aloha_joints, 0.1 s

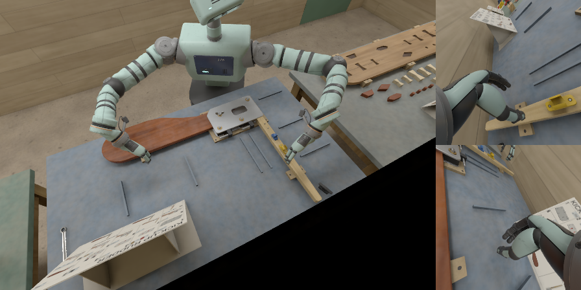R joints 72 59 -37 76 127 -93 -11, 605 -237 110, 0 0 -100, 40 92 0, 17, tips 13 24 105, 17 54 106, 3 55 106. L joints 56 91 -39 98 123 -67 -1, 537 366 111, 2 2 -100, -77 64 0, 59, tips 13 -5 104, 18 -75 105, 3 -78 105. Torso joints 191. Base. Camera 958 120 845, -51 -7 -85, -10 99 -3
[0.981, 1.583, -0.680, 1.716, 2.152, -1.161, -0.023, 0.73, 0.013, -0.005, 0.104, 0.018, -0.075, 0.105, 0.003, -0.078, 0.105, 1.254, 1.032, -0.652, 1.330, 2.217, -1.624, -0.191, 0.21, 0.013, 0.024, 0.105, 0.017, 0.054, 0.106, 0.003, 0.055, 0.106, 0.191, 0.000, 0.000, 0.000]

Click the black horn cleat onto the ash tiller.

[0.993, 1.524, -0.667, 1.521, 2.187, -1.224, -0.177, 0.51, 0.013, -0.012, 0.104, 0.018, -0.063, 0.105, 0.003, -0.066, 0.105, 1.254, 1.032, -0.652, 1.330, 2.218, -1.625, -0.191, 0.22, 0.013, 0.024, 0.104, 0.017, 0.054, 0.106, 0.003, 0.055, 0.106, 0.191, 0.000, 0.000, 0.000]
